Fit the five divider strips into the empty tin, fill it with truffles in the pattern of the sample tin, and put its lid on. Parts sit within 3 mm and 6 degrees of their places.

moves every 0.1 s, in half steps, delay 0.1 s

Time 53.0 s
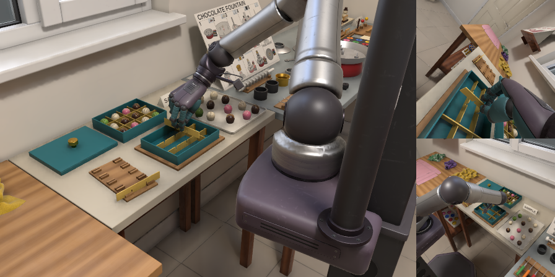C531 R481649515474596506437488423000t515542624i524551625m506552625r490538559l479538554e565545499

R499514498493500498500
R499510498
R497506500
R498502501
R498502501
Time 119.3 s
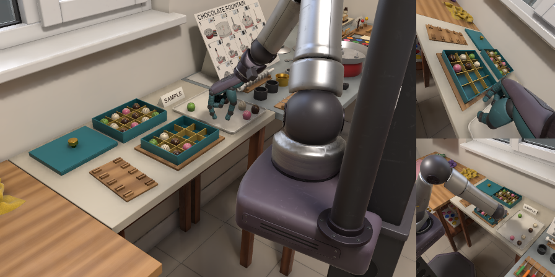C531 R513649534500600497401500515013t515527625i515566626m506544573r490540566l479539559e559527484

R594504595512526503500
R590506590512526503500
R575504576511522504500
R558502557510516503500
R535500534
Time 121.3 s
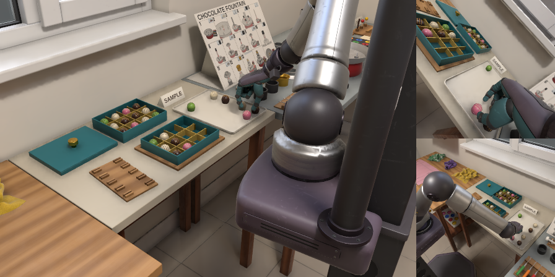C531 R533653556497600507406495534015t515526625i516568626m506544574r490540566l479539559e572535489

R502526499
R500514497500502500500
hold
hold
hold
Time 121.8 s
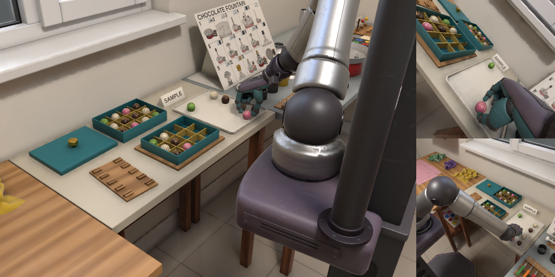C531 R533657556497600507407495535016t515525625i516568626m506544574r490540566l479539559e574539492

hold
Rt500507500i500494500
hold
Rt500507500i500493500
Rt500504499i500495499
Rt501507497i501492497m500500497r500501498l500501498
Rr500500497
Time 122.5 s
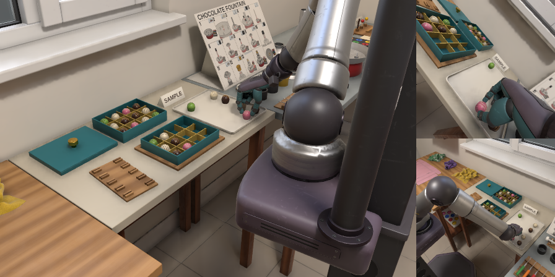C531 R533657556497600507407495535010t515529625i515564626m506544574r490540566l479539559e574539492

Rt501511498i501491498m500500497l501500497
R500496500t501510498m500500497r500500497l501500498
R500494500
R502492499m500500497r500500497l500501498
R500488497e489492496
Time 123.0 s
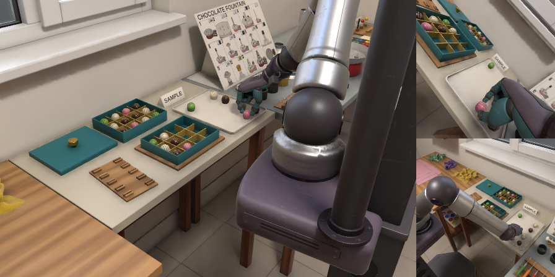C531 R533657556497600507407495535009t515530625i515564626m506544570r490540562l479540556e573539492

R500482497t500509498m500500497r500501498l500501498
R498468497
R498450497
R482440489500496500500
R454438475500488500500
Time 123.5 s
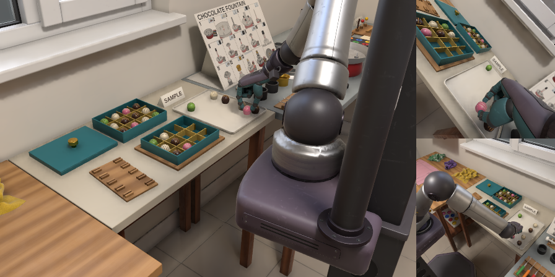C531 R533651556497600507407495535009t514530625i515564626m507544567r490541560l479541554e571535490

R419452458500480500500
R394472445500474500500
R380488437500472500500
R374498435500470500500
R374500435500470500500
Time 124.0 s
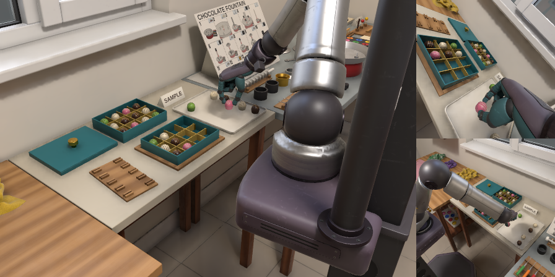C531 R515644547496600506402495521009t514530625i515564626m507544567r490541560l479541554e564529485

R374502435500470500500
R374500435500470500500
R374500435500470500500
R380506437501472502500
R391518442500474503500e444516519
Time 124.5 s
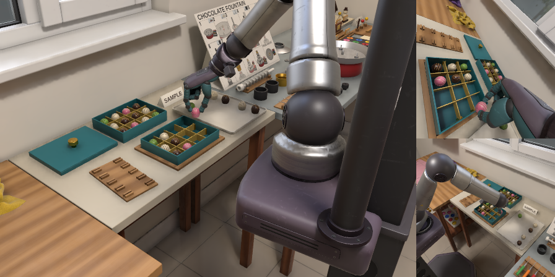C531 R489644534495600505400495499009t514530625i515564626m507544567r490541560l479541554e554529486

R416536455500480503500e454528529
R450556473e470540537
R479562488e490544540
R496552495e500536533
R500532497e504524522
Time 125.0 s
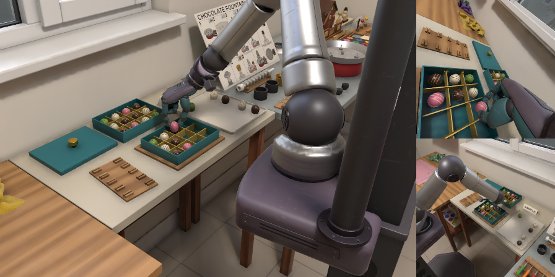C531 R475654527494600504401494488009t514530625i515564626m507544567r490541560l479541554e546535492

Re503512510
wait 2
R502498499
hold
R502498499502500499500
hold
Rt501504499i501495499
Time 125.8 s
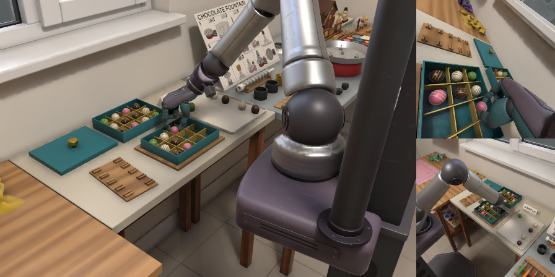C531 R475657527494600505401494489009t514530625i515564626m507544567r490541560l479541554e546538495

R502500499t499500500i500499500
Rt500498500i500502500
Rt500496500i499504500
R500496497
R500494497t500497500
